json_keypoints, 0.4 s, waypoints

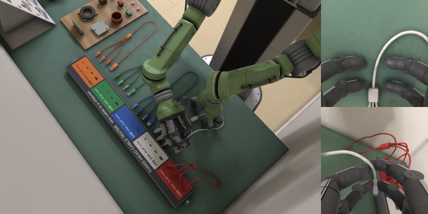R 547 33 75, 48 85 -22, 79 -31 53, 0, tips 18 -3 144, 18 5 146, -18 9 147, -18 -7 147. L 391 25 -3, 0 0 -100, 38 93 0, 27, tips 18 21 130, 18 -22 130, -18 -22 130, -18 22 130. Base. Camera 802 66 980, -32 -17 -93, -61 79 6
{"right": {"points": [489.7, -68.7, 101.9, 539.3, 36.3, 70.0, 555.1, 30.1, 80.5], "thumb": [18.2, -3.0, 144.2], "index": [18.4, 5.2, 146.0], "middle": [-18.4, 9.3, 146.6], "ring": [-18.4, -7.1, 146.5]}, "left": {"points": [390.5, 25.7, 117.1, 399.9, 46.8, -2.9, 382.2, 3.6, -2.8], "thumb": [18.2, 20.6, 130.2], "index": [18.4, -22.1, 130.1], "middle": [-18.4, -22.1, 130.3], "ring": [-18.4, 21.9, 130.2]}, "base": [0.0, 0.0, 0.000]}

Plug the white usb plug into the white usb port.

{"right": {"points": [489.9, -68.8, 102.0, 539.5, 36.2, 70.1, 555.3, 30.0, 80.6], "thumb": [18.3, 34.9, 110.9], "index": [18.4, -47.0, 88.3], "middle": [-18.4, -46.4, 88.0], "ring": [-18.4, 47.9, 87.2]}, "left": {"points": [390.1, 26.1, 115.9, 397.2, 42.5, -4.2, 383.4, 8.7, -4.1], "thumb": [18.2, 16.8, 130.3], "index": [18.4, -15.4, 131.0], "middle": [-18.4, -15.9, 130.2], "ring": [-18.4, 15.7, 130.2]}}
